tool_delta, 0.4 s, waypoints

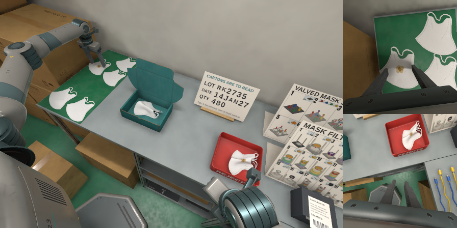R 183 590 99, 6 97 24, 69 14 -71, 31. L -458 721 951, 5 99 11, 93 0 -37, 84. Base. Camera 750, 6 80 60, 100 -7 0

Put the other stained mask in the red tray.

R499501500 L496500518500500500489 B500500500
